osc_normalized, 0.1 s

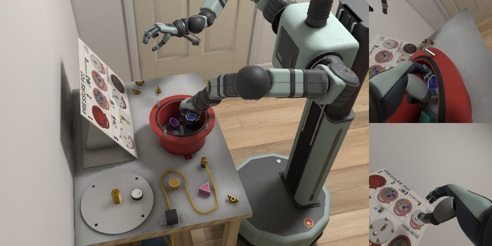R 551 -251 257, 77 29 -57, 59 4 81, 35, tips 13 15 105, 20 63 105, 5 63 106, -8 34 55. L 445 -31 69, 2 0 -100, -60 80 -1, 32, tips 13 -16 104, 21 -60 106, 6 -60 105, -8 -36 47. Base. Camera 677 952 1101, -14 -67 -73, -98 21 0

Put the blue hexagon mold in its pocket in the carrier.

[0.000, 0.000, 0.000, 0.000, 0.000, 0.000, 0.12, 0.000, 0.000, 0.000, 0.000, 0.000, 0.000, 0.000, 0.000, 0.000, 0.000, 0.000, 0.000, 0.004, 0.002, -0.039, 0.000, 0.000, 0.000, 0.59, 0.000, 0.000, 0.000, 0.000, 0.000, 0.000, 0.000, 0.000, 0.000, 0.000, 0.000, 0.000, 0.000, 0.000, 0.000]
